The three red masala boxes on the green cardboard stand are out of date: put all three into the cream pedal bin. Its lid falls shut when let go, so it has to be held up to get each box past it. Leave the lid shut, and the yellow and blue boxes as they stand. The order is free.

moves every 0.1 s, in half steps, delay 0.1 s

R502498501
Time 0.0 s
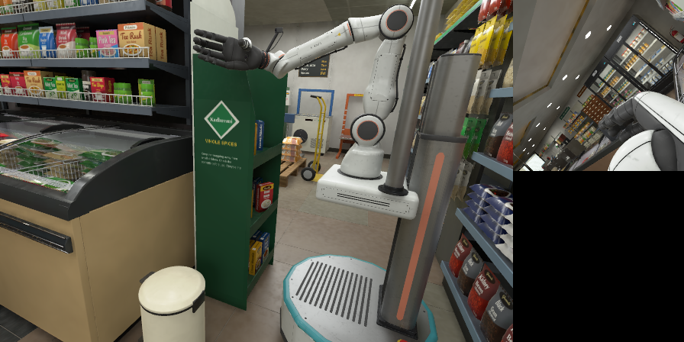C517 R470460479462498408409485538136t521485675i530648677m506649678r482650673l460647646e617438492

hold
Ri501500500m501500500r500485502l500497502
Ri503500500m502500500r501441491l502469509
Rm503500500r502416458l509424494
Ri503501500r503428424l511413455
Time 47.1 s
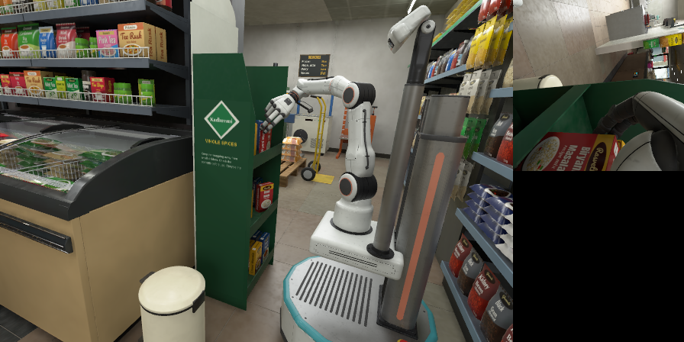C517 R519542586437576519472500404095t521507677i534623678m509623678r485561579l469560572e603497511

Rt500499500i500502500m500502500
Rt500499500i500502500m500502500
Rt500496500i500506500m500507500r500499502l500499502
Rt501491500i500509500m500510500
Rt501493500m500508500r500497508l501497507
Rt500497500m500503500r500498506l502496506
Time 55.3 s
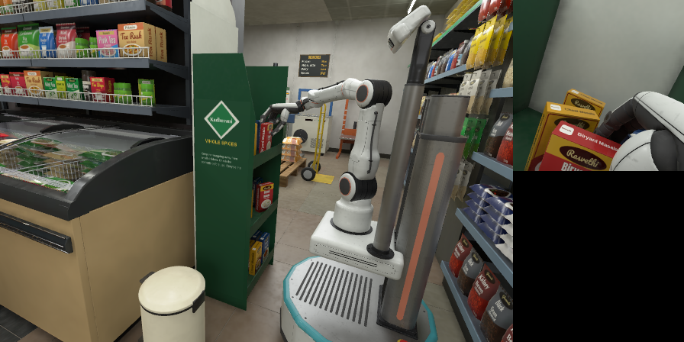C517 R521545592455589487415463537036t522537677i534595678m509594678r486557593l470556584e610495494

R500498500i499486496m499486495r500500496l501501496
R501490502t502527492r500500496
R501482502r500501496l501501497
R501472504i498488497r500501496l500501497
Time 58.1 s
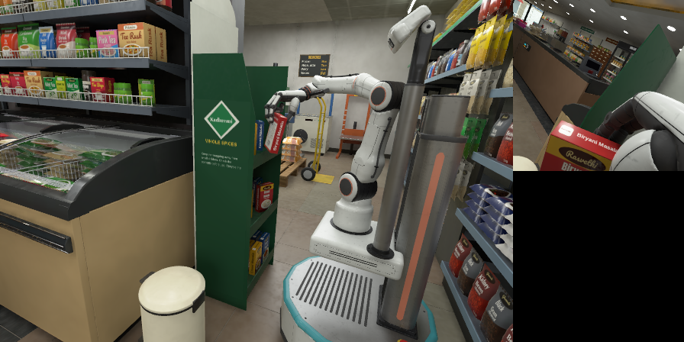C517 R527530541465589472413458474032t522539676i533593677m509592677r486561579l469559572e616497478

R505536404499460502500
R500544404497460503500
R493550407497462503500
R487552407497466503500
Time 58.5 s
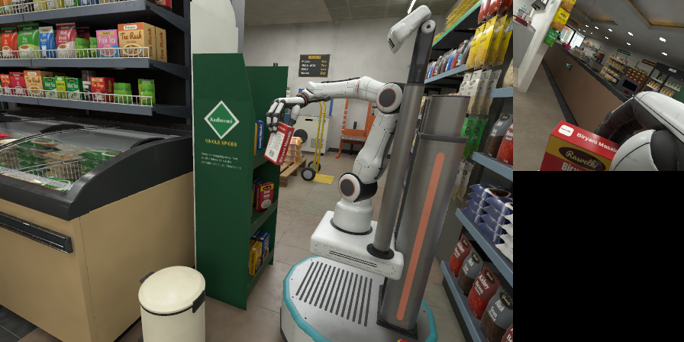C517 R528539519472589464425456450032t522539676i533593677m509592677r486561579l469559572e621498475

R477552412496472505500
R467552413495478505500
R454550420495486505500
R441548429496492505500
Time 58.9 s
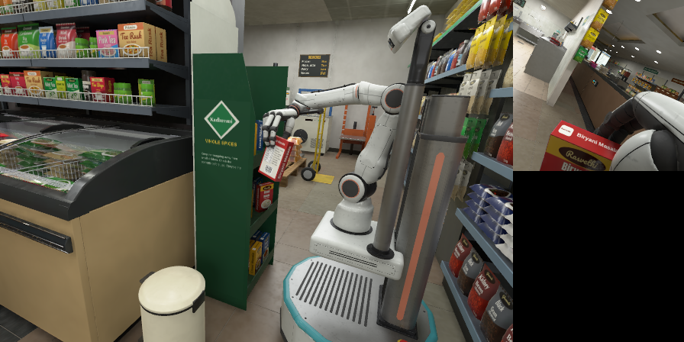C517 R522550499478588458437454438032t522539676i533593677m509592677r486561579l469559572e626499477

R433548435498500506500
R430548438498504508500
R427550442498508508500
R424550447500512508500
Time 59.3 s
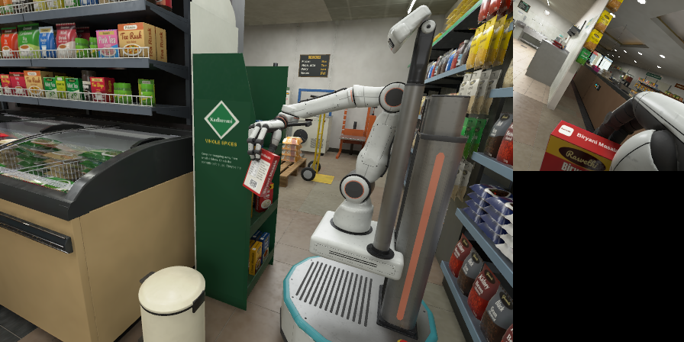C517 R508561485476587457439452437032t522539676i533593677m509592677r486561579l469559572e626498484

R423552451502514509500
R420554452502516507500t502528491m500489496
R418556458502518507500
R419556464502520507500
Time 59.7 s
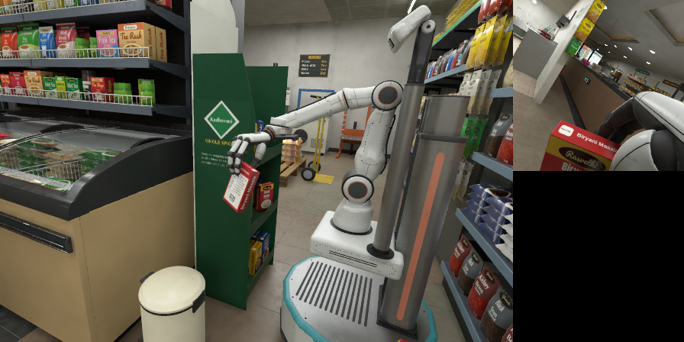C517 R490572474469587461435451442032t522539676i533593677m509592677r486561579l469559572e620496491

R419556471505520505500
R417558478505520505500
R416558488505520504500
R415560499505520504500
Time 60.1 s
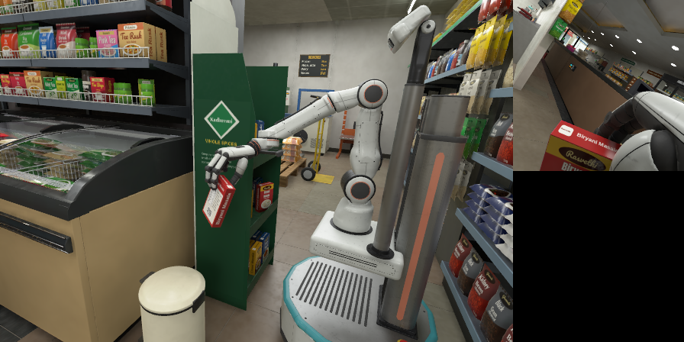C517 R471585469463587468428451450032t522539676i533593677m509592677r486561579l469559572e607495495

R414560509505520504500
R415560519504520501500
R415560528504520501500
R416560530505520504500
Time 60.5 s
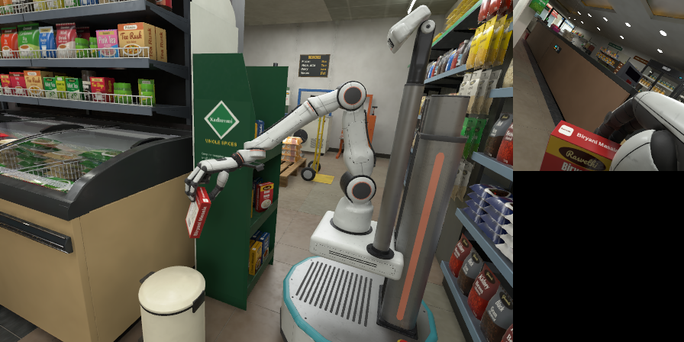C517 R453599472460589477422454458032t522539676i533593677m509592677r486561579l469559572e589498497

R419562535505518504500
R423560538504518501500
R422562540504520501500
R424562541506518502500
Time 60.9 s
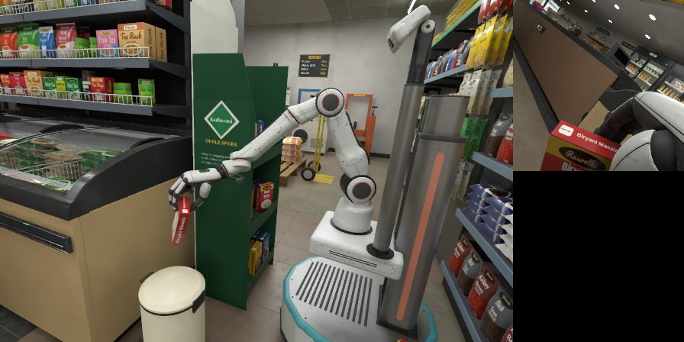C517 R435613479458589485417455467032t522539676i533593677m509592677r486561579l469559572e571504498

R426564541506518502500
R428564542506518502500
R432566541504518501500
R436570542504518501500
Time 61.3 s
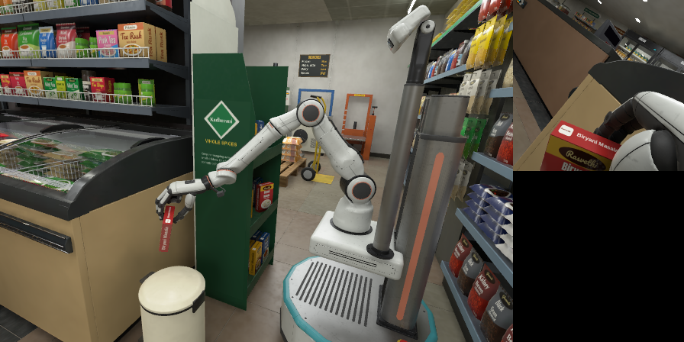C517 R418627489457590493413457477032t522539676i533593677m509592677r486561579l469559572e554515499

R443576540504518499500
R448582537502518499500
R457590533502516499500
R466596532501514496500
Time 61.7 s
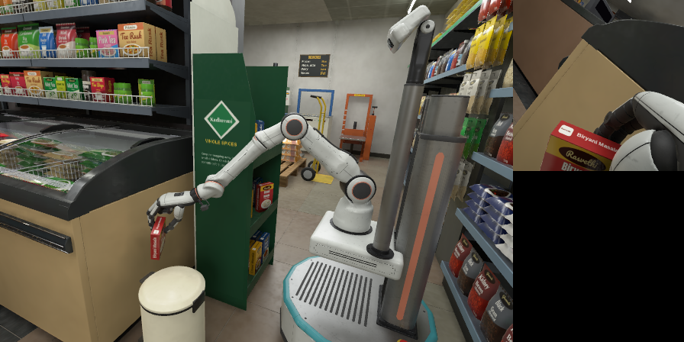C517 R406645497459591500409459487032t522539676i533593677m509592677r486561579l469559572e540528500

R475598528499512496500
R484602529499512496500
R490604526499512498500
R495604526497510497500
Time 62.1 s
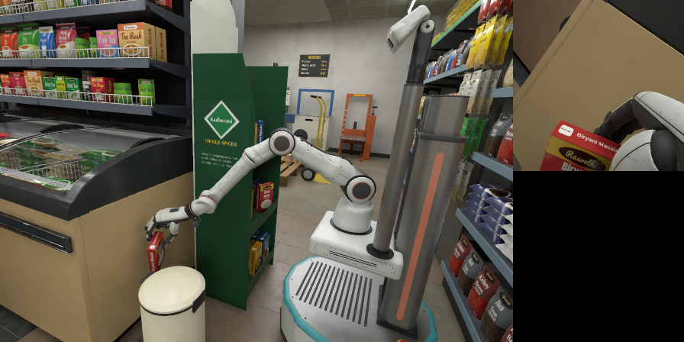C517 R401667503464593503407464495032t522539676i533593677m509592677r486561579l469559572e530544502

R500598523497508497500
R503588520496506499500
R505572512498506499500
R506558508498504499500
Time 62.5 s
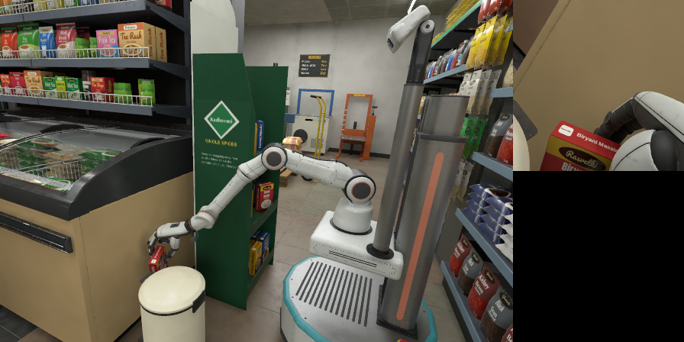C517 R401687508467594502406467501032t522539676i533593677m509592677r486561579l469559572e524560504

R505540504
R503528503
R502510501
R502502501500502500500
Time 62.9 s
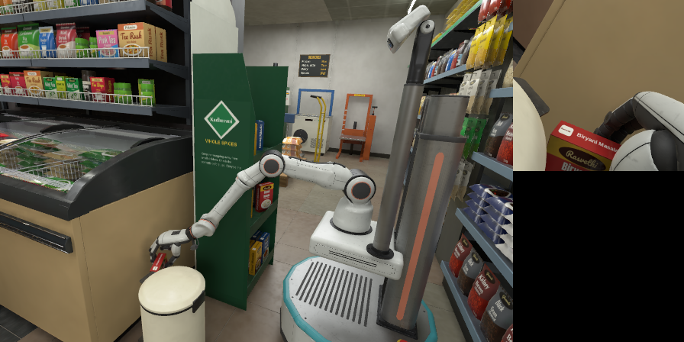C517 R402696508467594501406467503032t522539676i533593677m509592677r486561579l469559572e522568504

hold
hold
hold
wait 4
R495500495498498501500
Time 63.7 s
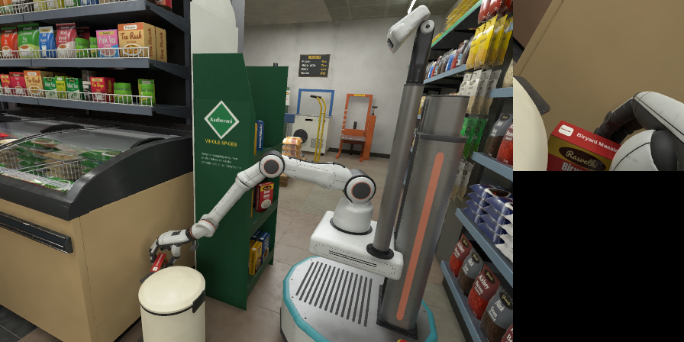C517 R402696508467594502406467503032t522539676i533593677m509592677r486561579l469559572e522568504

R489506487496494505500
R487512480496492507500
R486512475494492507500
R487512473492490506500
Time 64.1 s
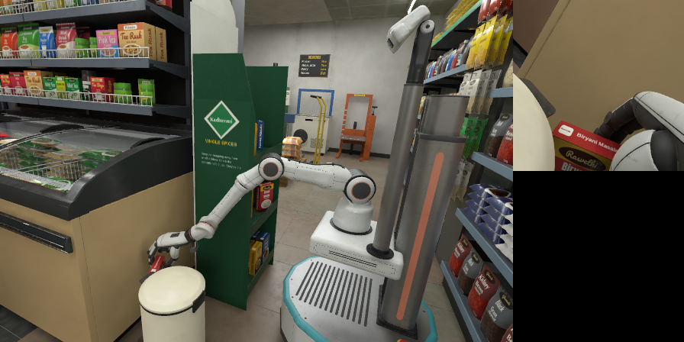C517 R400698506464593499407465501032t522539676i533593677m509592677r486561579l469559572e522572504

R487508471494490507500
R491498474495490505500
R492486477497490503500
R493468488499492502500
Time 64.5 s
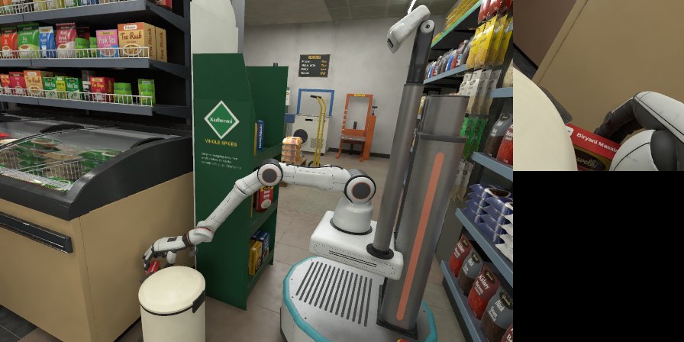C517 R397700499462592492408462495032t522539676i533593677m509592677r486561579l469559572e521577504

R495456495502494501500
R498448499504494501500
R502448499504494499500
R504444495504494499500
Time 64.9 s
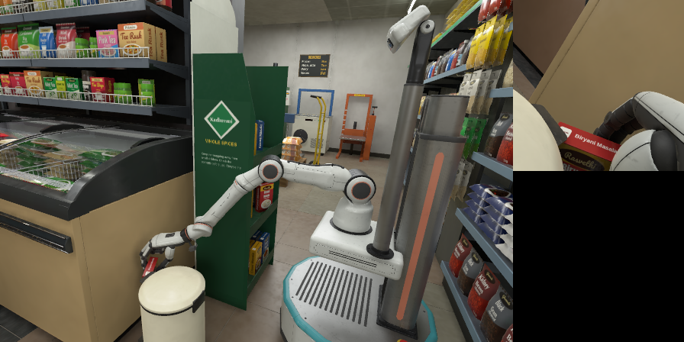C517 R396692497461592491409461490031t521540676i533593677m509592677r486561579l469559572e522572504

R504438493504492499500
R509432490506490500500
R509430490508488500500
R510430486510486501500
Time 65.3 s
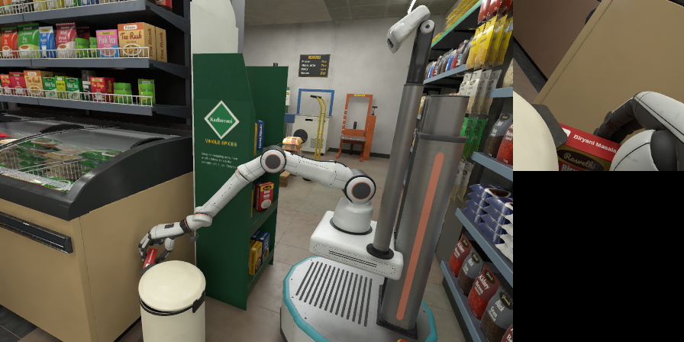C517 R396680496462592494409461483031t521540676i533593677m509592677r486561579l469559572e524561503

R513434485510484501500
R515432484510482503500
R518434482508482502500
R522436481508482500500
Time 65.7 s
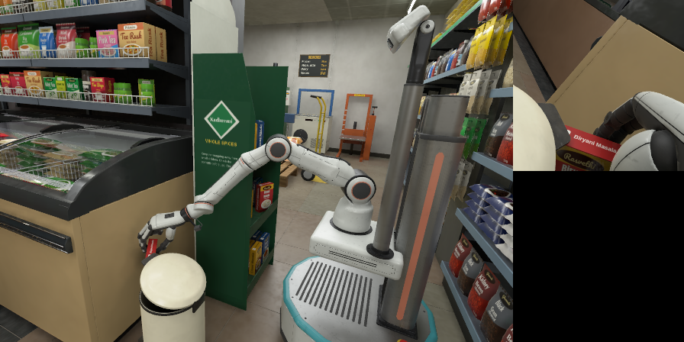C517 R399666493461592497413462469031t521540676i533593677m509592677r486561579l469559572e528549503

R524438480506482500500
R529440477504480499500
R536446475502480499500
R541454472501480496500
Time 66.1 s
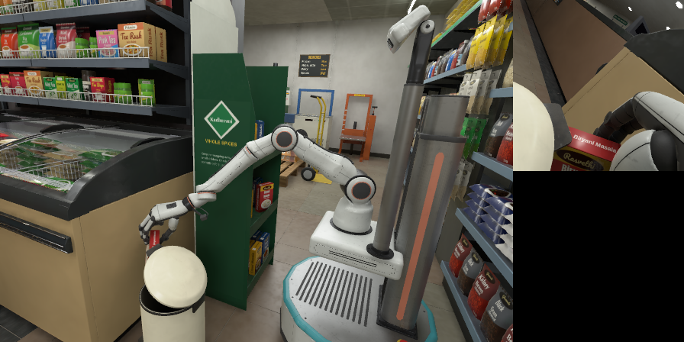C517 R403653489460592497418463455031t521540676i533593678m509592677r486561579l469559572e533539502

R542460470498482493500t504527492i499487496m499489497
R542468468495482490500
R540476470493484490500
R533486478494488492500
